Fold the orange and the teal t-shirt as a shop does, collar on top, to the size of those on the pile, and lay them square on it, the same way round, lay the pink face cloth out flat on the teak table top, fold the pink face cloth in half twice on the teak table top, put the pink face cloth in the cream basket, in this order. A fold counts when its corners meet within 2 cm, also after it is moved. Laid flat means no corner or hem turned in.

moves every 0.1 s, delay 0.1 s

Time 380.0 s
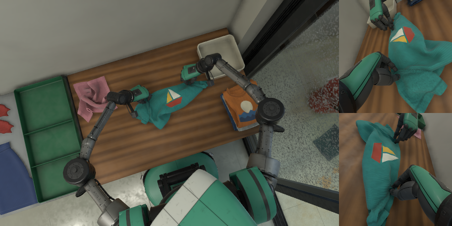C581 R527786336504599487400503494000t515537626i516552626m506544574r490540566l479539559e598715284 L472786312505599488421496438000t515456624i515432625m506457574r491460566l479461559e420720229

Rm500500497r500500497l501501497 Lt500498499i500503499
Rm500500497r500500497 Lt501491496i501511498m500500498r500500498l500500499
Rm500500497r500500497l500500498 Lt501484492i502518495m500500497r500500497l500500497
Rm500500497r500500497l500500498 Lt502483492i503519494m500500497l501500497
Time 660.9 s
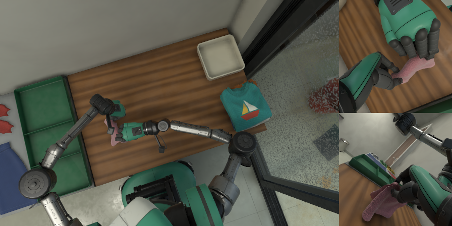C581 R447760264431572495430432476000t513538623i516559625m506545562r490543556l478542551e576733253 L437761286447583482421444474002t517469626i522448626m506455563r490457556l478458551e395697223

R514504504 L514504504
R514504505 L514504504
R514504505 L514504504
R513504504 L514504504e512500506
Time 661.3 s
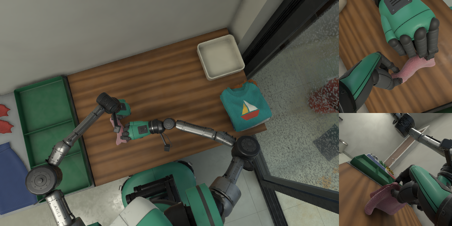C581 R453762266430571495432431477000t513538623i516559625m506545562r490543556l478542551e580735249 L442762288447583482421444474002t517469626i522448626m506455563r490457556l478458551e399699226

R513503504500500499500 L514503504
R513503503 L513502504
R512502504e506501493 L511503504
R510502503500499499500e505503493 L510503504
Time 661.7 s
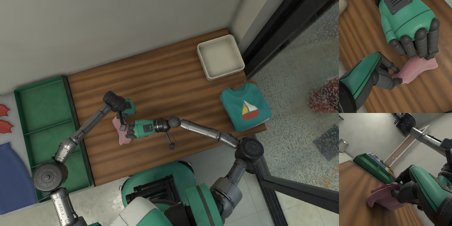C581 R458763267430572495431431477000t513538623i516559625m506545562r490543556l478542551e583735246 L448764290447583482421444474002t517469626i522448626m506455563r490457556l478458551e403699228

R509503503e504503494 L509502503
R508502503501500499500e504502496 L508502502
R505501502e503501497 L505501501
hold
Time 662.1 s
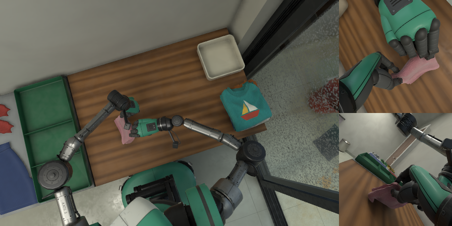C581 R461764269431572495430432476000t513538623i516559625m506545562r490543556l478542551e585736244 L451765291447583482421444474002t517469626i522448626m506455563r490457556l478458551e407700229

hold
hold
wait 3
R502501500 L502500501
R505502501500500499500 L505501502
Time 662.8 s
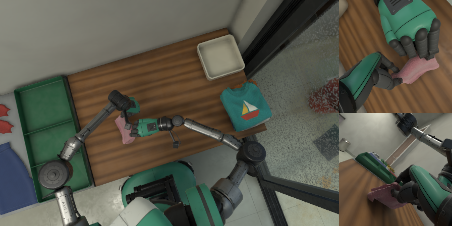C581 R462764269431572495430432476000t513538623i516559625m506545562r490543556l478542551e585736244 L451765291447583483421445474002t517469626i522448626m506455563r490457556l478458551e407700230

R508503502 L508503502500500499500
R509503503500500498500 L509504502
R510504503 L510505503
R511505504501500498500 L511505504
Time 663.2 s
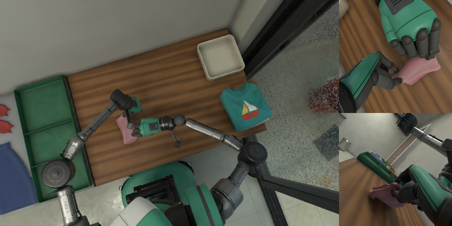C581 R464765269432574495429433476000t513538623i516559625m506545562r490543556l478542551e587735243 L454766292448584482421445474002t517469626i522448626m506455563r490457556l478458551e410701230

R512506503501500498500 L512505504501500499500
R512506504501500498500 L512506504
R512507504501500497500 L512507504
R513508504501500497500 L513509504501500499500
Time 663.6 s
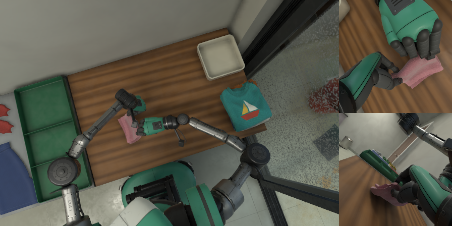C581 R469768271434575496427436476000t513538623i516559625m506545562r490543556l478542551e589734241 L459768293449584483420446473002t517469626i522448626m506455563r490457556l478458551e414703232

R513509504501499496500 L514509504501501498500
R514510504501500496500 L514509504501501498500
R513510504501500496500 L513509504501500498500e511513503
R512509503501500496500 L512509504501500498500e510516502
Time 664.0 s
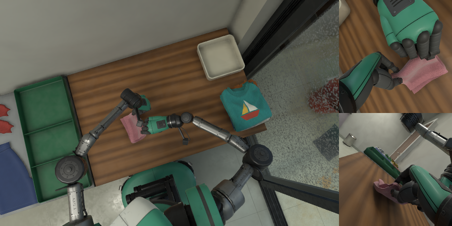C581 R474771273438579497424440474000t514537623i516559625m506545562r490543556l478542551e591732240 L464772295450585484419448473002t517469626i522448626m506455563r490457556l478458551e418706233

R511508503501500496500 L511509504501500498500e509515501
R510508504502500496500 L510508503501500498500e508512501
R510507503502500496500 L510507503501500498500e507511501
R509506503501500496500 L509507503501500498500e507510500
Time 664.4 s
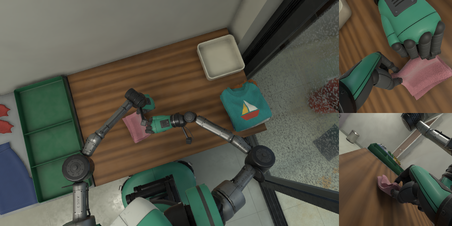C581 R479775274443582499421444474000t514537623i517559625m506545562r490543556l478542551e592731239 L469776297453587484418450472002t517469626i523448626m506455563r490457556l478458551e422712234

R508505502501500497500 L508506503501500498500e507509501
R507504502501500497500 L507504502e507507500
R506504501501500497500 L506504501500500499500e506506500
R505502502 L506502501500501499500
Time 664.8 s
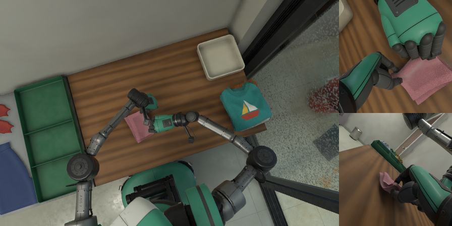C581 R482778275446584500419448473000t514537623i517559625m506545562r490543556l478542551e593730238 L472779298455588485417452472002t517469626i523447626m506455563r490457556l478458551e425715234

R505503501 L505502502
R504502501500500499500 L504501502501500499500
hold
hold
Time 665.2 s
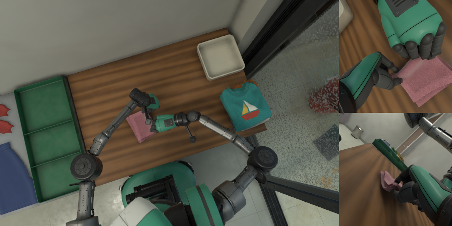C581 R485779276448585500418450473000t514537623i517559624m506545562r490543556l478542551e594729238 L474780299456588485416453472002t517468626i523447626m506455563r490457556l478458551e427716234

hold
hold
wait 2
R501499500501500499500t502508497i501491497m500500501r500500501 L501500500500500499500t500482495i497515494m500500501
R502499501501500497500t502497500i500502500m500498503r500499504l501499503 L502500500500500498500t499495497i495502498m500501504r500500503l500500502
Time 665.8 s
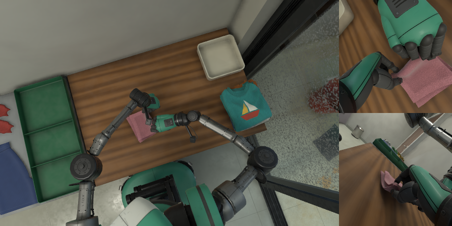C581 R485779276448586500418450473000t514537623i517559624m506545562r490543556l478542551e594729238 L475780299456589486416454472002t517468626i523447626m506455563r490457556l478458551e427716234

R503499501501500496500t501483501i498516501m500499506r500498508l501497505 L502499500501500497500t498511499i495484500m500499507r500503505l501503505
R503499501501500497500t501478501i498521501m500499510r500499505l501498507 L502499501501500496500t499518499i497473499m500501509r500503509l501502507
R503499501501500497500t501480500i499519500 L502499501501500496500t500520500i496473498m500501508
R503499501501500497500t500490500i500509500m500500506r500500502l500500504 L503499501501500497500t500511499i497485498l500500503
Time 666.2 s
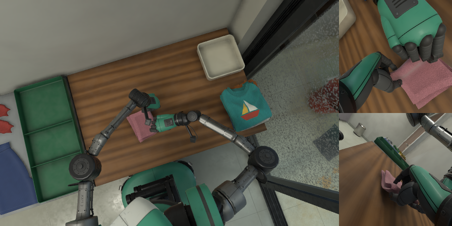C581 R486779277452588502416454472020t515523624i515572626m506543569r490541562l479539556e594728238 L475780299459590487414457471018t515477625i517433626m506456570r490460561l479461556e426717233

R503499501501500497500t500497500i500502500l500500502 L503499500501500497500t500503500i498497500m500500502r500500502l500500502
R502499500502500497500r500500502 L503499500501500497500
R502499500502500496500r500500502 L502499500501500497500
R502499501501500496500 L502499501501500496500
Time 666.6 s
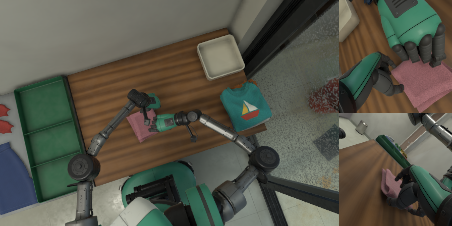C581 R487779277455589503414458471034t515513624i515581625m506543575r490541564l479539560e594726238 L477780299464592488412461471034t515487624i514419626m506457574r490460566l479461559e424718233

R503499501501500496500r500499501 L502499501501500496500
R502499501501500495500 L503499501502500496500
R502498500502500495500 L503498500502500496500
R502499500502500495500 L502499500501500496500
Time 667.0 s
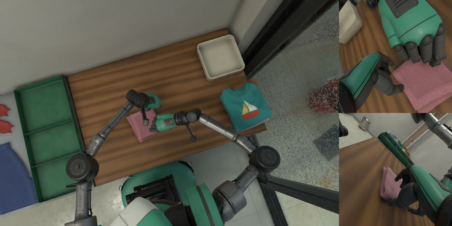C581 R488779278461592505412464471034t515513624i515580625m506543575r490540566l479539560e594725239 L478779300468594489411467470034t515487625i515420626m506457574r490460566l479461560e422718233

R502499501502500495500 L502499500501500495500
R502499501501500495500 L502499501501500495500
R502499501501500495500 L502499501502500496500
R502499501502500496500 L502499501502500496500
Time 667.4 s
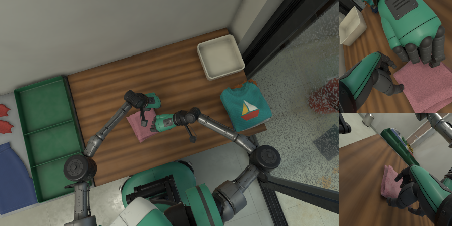C581 R489778278467594507409471470034t515513624i515580625m506543575r490540566l479539560e594724239 L479779300474596491409473470034t515487625i515420626m506457574r490460566l479461560e420720232

R501499500
hold
hold
hold
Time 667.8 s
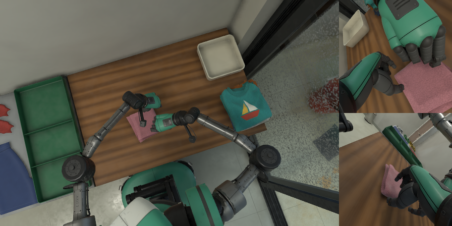C581 R490778278471595508408474469034t515513624i515580625m506543575r490540566l479539560e594724240 L480779300478597493408477470034t515487625i515420626m506457574r490460566l479461560e419721232

L499497500500499499500t500494500i500506500
L497494501500498498500i500511500
L495492502501498497500t500494500i500506500
R500499500500500499500 L494492502501498497500t500496500i500505500
L493492502501498497500t500496500
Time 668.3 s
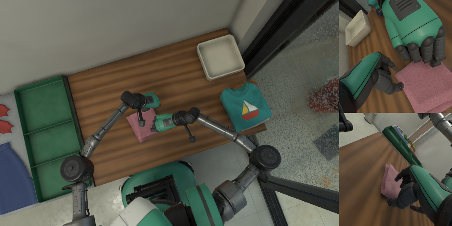C581 R490778278471595508408474469034t515513624i515580625m506543575r490540566l479539560e594724240 L479777301480598493408479468024t515481625i515428626m506457574r490460566l479461560e417720231

L491493502501497496500t500499500i500503500
L488496502502497496500t501495499i501507499m500500499r500500499
L484499502502497496500t500498500i500501500m500499500r500499500e481500494
L479500501502496496500i500499500
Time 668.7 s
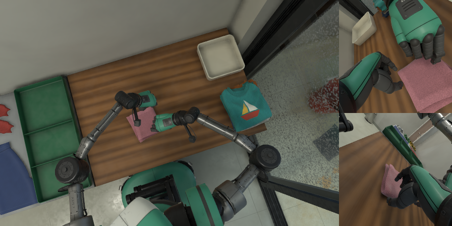C581 R490778278471595508408475469034t515513624i515580625m506543575r490540566l479539560e594724240 L476775302485599494408484464019t515478624i515431626m506457574r490460566l479461560e412721230

L473501501502496496500m500500501
L470502500502496495500
L468504499502496495500
L471504498502496496500
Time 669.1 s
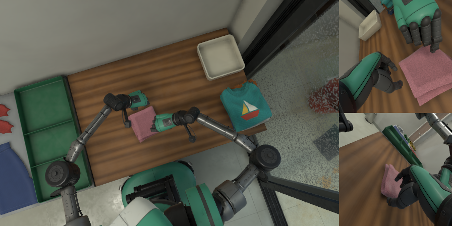C581 R490778278471595508408475469034t515513624i515580625m506543575r490540566l479539560e594724240 L466775302491600496409491459018t515477625i515430626m506456575r490459566l479461560e402722226

L475505497501496496500
L480506496501496496500
L483509496501497497500
L486512495501498498500
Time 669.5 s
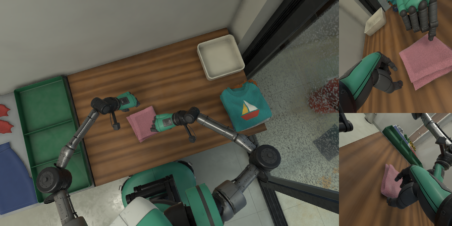C581 R490778278471595508408475469034t515513624i515580625m506543575r490540566l479539560e594724240 L456777302498600499411497454018t515477625i515430626m506457575r490459566l479461560e393725220

L489512497501498498500
L493512497
L497510499501499499500e497502497
L500509499
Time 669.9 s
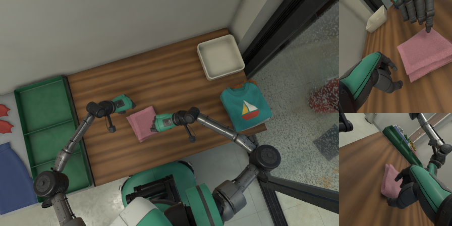C581 R490778278471595508408475469034t515513624i515580625m506543575r490540566l479539560e594724240 L451782300500600500413500451018t515477625i515430626m506457575r490459566l479461560e390728217

L500507499
L500507499
L500506500
hold
